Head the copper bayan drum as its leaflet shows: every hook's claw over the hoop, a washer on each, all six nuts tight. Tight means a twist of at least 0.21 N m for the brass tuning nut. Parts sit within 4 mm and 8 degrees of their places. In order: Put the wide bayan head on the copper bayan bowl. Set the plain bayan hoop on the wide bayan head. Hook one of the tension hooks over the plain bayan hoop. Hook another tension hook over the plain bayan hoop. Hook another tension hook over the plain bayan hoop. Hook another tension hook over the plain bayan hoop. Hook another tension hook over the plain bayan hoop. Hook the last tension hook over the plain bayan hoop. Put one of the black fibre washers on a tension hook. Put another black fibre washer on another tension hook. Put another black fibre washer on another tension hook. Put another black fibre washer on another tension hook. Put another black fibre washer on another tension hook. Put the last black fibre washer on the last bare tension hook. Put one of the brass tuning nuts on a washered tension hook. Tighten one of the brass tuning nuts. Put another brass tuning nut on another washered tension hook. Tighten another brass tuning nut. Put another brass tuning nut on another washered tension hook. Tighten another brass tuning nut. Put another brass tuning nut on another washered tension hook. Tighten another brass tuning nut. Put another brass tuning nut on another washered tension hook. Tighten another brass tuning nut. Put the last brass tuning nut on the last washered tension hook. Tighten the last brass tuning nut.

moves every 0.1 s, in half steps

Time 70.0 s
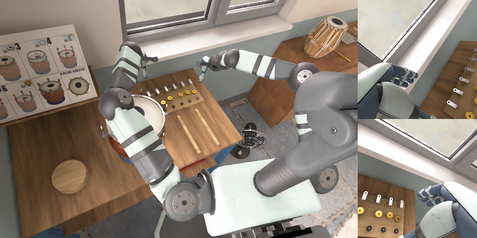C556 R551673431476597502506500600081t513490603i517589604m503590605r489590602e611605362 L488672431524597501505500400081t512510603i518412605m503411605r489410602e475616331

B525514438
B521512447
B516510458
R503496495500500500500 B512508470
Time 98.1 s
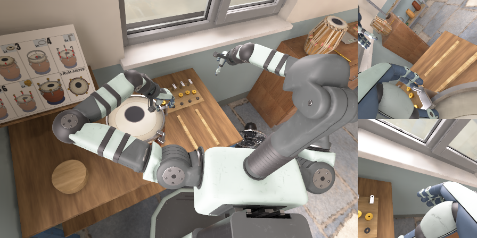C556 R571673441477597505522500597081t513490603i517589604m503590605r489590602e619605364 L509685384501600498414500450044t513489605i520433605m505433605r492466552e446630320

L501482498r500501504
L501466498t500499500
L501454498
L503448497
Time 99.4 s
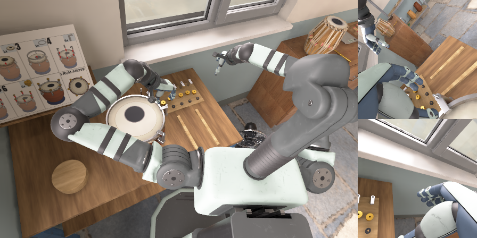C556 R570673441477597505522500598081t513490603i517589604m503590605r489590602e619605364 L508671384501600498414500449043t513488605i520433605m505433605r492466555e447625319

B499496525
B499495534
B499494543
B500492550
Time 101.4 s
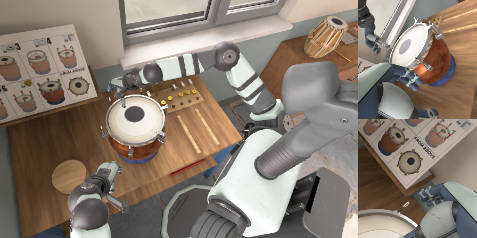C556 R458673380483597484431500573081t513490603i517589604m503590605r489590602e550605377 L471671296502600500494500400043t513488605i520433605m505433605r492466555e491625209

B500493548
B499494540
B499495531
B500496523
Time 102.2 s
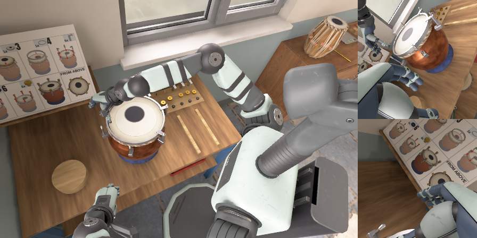C556 R448673362486597481421500561081t513490603i517589604m503590605r489590602e539605373 L474671281502600500509500400043t513488605i520433605m505433605r492466555e506625198

hold
hold
Ri501500500r500493501
Ri502500500m501500500r500468497
Rm502500500r501447476
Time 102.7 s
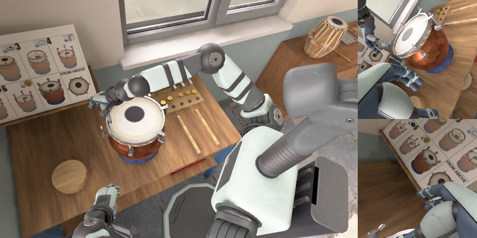C556 R448673362485597481421500561081t513490603i519589604m504590605r489570602e539605373 L474671281502600500509500400043t513488605i520433605m505433605r492466555e506625198

Rr502453458
Rr502475461
Rr501494477
hold
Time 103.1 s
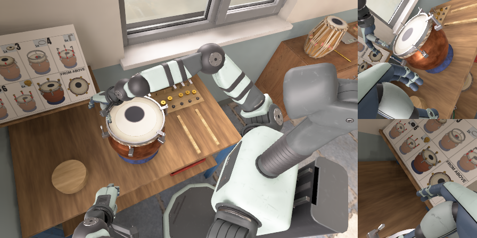C556 R448673362485597481421500561081t513490603i519589604m505590605r492533560e539605373 L474671281502600500509500400043t513488605i520433605m505433605r492466555e506625198

Rr500500495
R508496508t500503501i500494501m500497500r500501496
R521492524502502499500t500506501i500490501m500493500
R536490544502504499500t500509501i501488501m500490500
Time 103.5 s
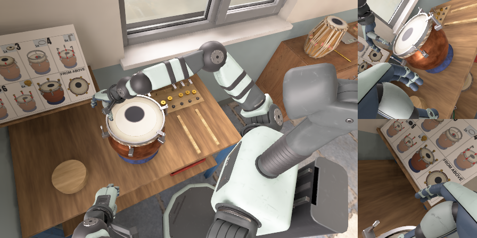C556 R451672365486597482422500562077t513494604i519581605m505585605r492534556e540604375 L474671281502600501509500400043t513488605i520433605m505433605r492466555e506625198

R551490561501506498500t500511500i501489500m500489500
R564492580503510497500t500511500i500490500m500489500
R577492596505510497500t500511500i500496500m500489500
R585494604505510497500t500505500i500496500m500495500
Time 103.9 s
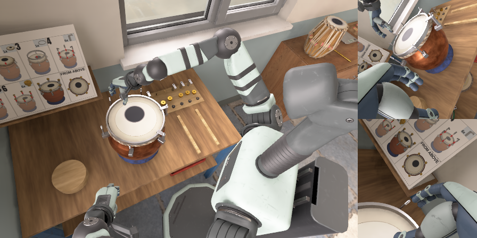C556 R465671384487598486426500567053t513506605i520571605m505572605r492534556e551600386 L474671281502600501509500400043t513488605i520433605m505433605r492466555e506625198

R585494606505512495500i500499500m500499500
R585496606505512495500t500510499i500494499m500496499r500500499e571500558
R586498608505512495500t500501500i500499500m500498500r500499500
R586508608503512495500t500505500i500497500m500497500
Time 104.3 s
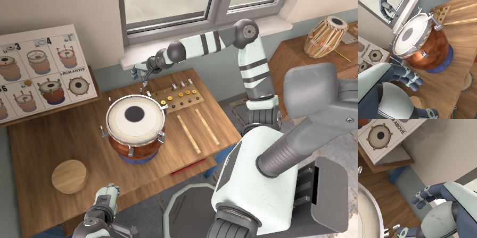C556 R483671407489599490432500574044t513512604i520568605m505569605r492534555e568599399 L474671281502600501509500400043t513488605i520433605m505433605r492466555e506625198

R583520605503512495500t500497500i500502500m500500501
R580536601505512495500i500501500
R577552598505512495500
R573570589505512495500
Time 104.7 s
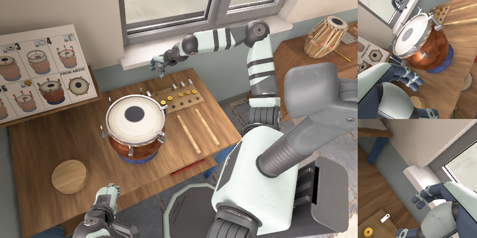C556 R500680429492599494439500579047t513510604i520569605m505569606r492533556e581604409 L474671281502600500509500400043t513488605i520433605m505433605r492466555e506625198

R567582582505512495500e531552539
R561590577505512495500
R559596576503512495500
R556596572503512495500
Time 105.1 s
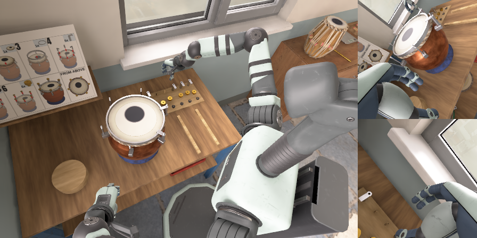C556 R514701446496600497447501585047t513509604i520569605m505569606r492533556e588615417 L474671281502600500509500400043t513488605i520433605m505433605r492466555e506625198

R555592570505512495500
R552586565505510497500
R546580556503508497500
R536572542501506498500
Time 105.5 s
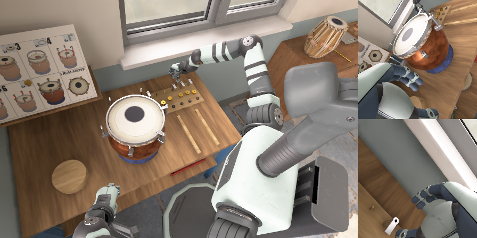C556 R524719460499600500453500588047t513509604i520569605m505569606r492533556e588625420 L474671282502600500509500400043t513488605i520433605m505433605r492466555e506625198

R524564527501504498500
R514554513502504499500
R505544503
R502528499
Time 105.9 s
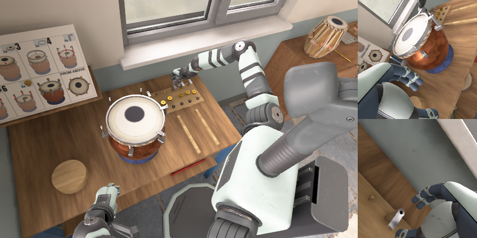C556 R527731463500600500454500589047t513509604i520569605m505569606r492533556e585632421 L474671282502600500509500400043t513488605i520433605m505433605r492466555e506625198

hold
hold
R501498498
hold
R499506496
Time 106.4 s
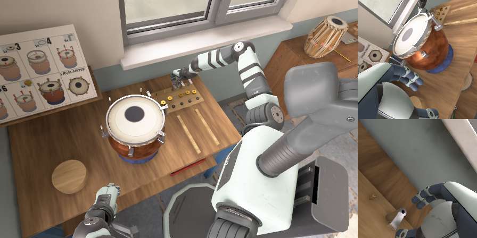C556 R527731463500600500454500589047t513509604i520569605m505569606r492533556e584633421 L474671281502600500509500400043t513488605i520433605m505433605r492466555e506625198

R497520495498498501500
R497530495t500504500i500496500m500496499
R499528496500498500500t500506500i500495500m500494499
R501518498i500495500
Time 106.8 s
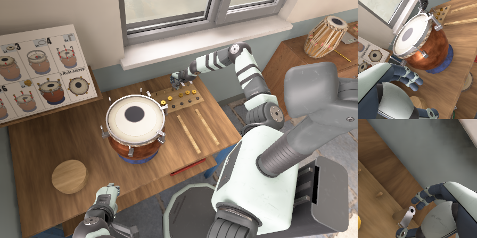C556 R526737462500600500453500588042t513512604i520566605m505566605r492533556e581636421 L474671282502600500509500400043t513488605i520433605m505433605r492466555e506625198

R501506498t500504500i500495500m500495500
R501500498t500504500i500495500m500496500
Ri500495500m500496500
Rt500499500i500499500m500498500
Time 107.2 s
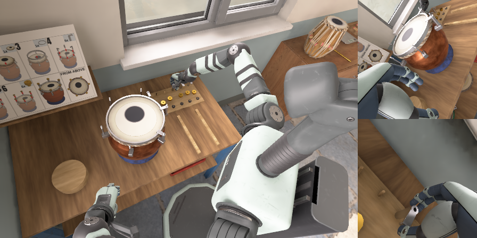C556 R526738462500600500453500588034t513515604i520561605m505561605r492533556e581636421 L474671281502600500509500400043t513488605i520433605m505433605r492466555e506625198

Rt500504500i500499500
Rt500509499i499497499m500498499r500500498
Rt501513498i499495499m500496499
Rt501511498r500500497
